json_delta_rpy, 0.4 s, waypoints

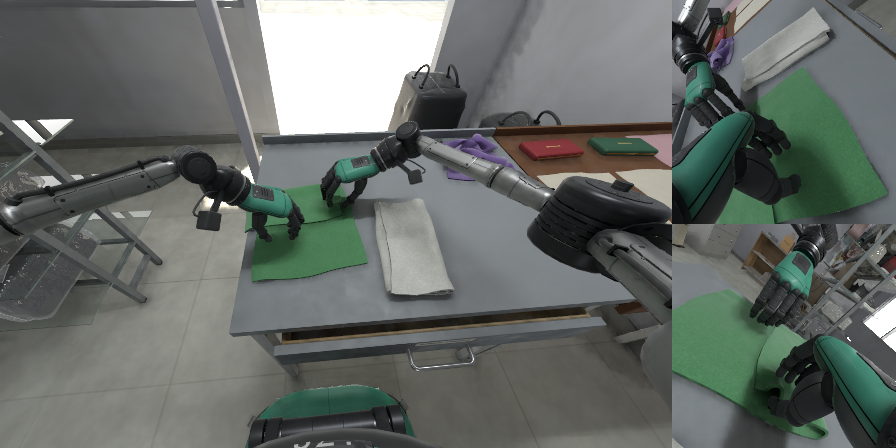R 572 -53 829, -5 34 -94, -10 93 35, 26, tips 15 25 125, 21 65 126, 4 65 125, -12 66 122, -27 67 109. L 472 84 836, -1 3 -100, -18 98 3, 35, tips 15 -22 124, 21 -72 125, 4 -72 125, -12 -72 121, -28 -74 109. Base. Head -5 42. Camera 148 -7 1264, 63 -6 -78, -9 -100 1

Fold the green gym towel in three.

{"right": {"position": {"x": -0.6, "y": 2.6, "z": -0.9}, "grip": 0.11, "thumb": {"thumb_x": 0.1, "thumb_y": 7.8, "thumb_z": 0.0}, "index": {"index_x": 0.0, "index_y": -9.8, "index_z": 0.1}, "middle": {"middle_x": 0.0, "middle_y": -8.1, "middle_z": 0.0}, "ring": {"ring_x": 0.0, "ring_y": -8.1, "ring_z": 0.0}, "little": {"little_x": 0.0, "little_y": -8.1, "little_z": 0.0}}, "left": {"position": {"x": -5.4, "y": -4.1, "z": -13.1}, "rotation": {"roll": -2.0, "pitch": -0.3, "yaw": 0.0}, "thumb": {"thumb_x": 0.0, "thumb_y": -0.1, "thumb_z": 0.0}, "middle": {"middle_x": 0.6, "middle_y": -0.7, "middle_z": 0.2}, "little": {"little_x": 0.0, "little_y": 0.0, "little_z": -0.3}}, "head": {"pan": -0.1, "tilt": 0.1}}
